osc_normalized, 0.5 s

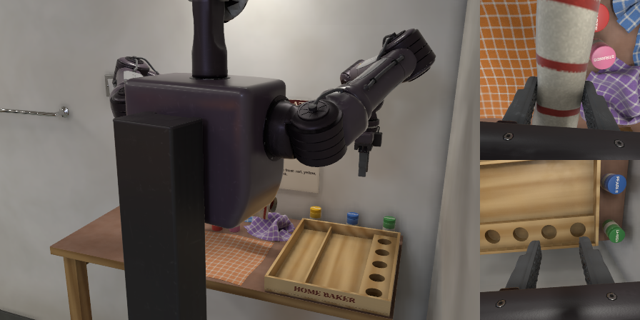R 584 -169 262, 0 -1 -100, 98 18 0, 40. L 449 220 162, 0 0 -100, 100 -1 0, 46. Base. Camera -708 -536 672, 82 50 -28, 52 -85 0

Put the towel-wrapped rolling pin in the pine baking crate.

[0.001, 0.002, 0.000, 0.000, 0.000, 0.000, 0.27, -0.051, -0.222, -0.003, -0.001, 0.003, -0.276, 0.30, 0.000, 0.000, 0.001]
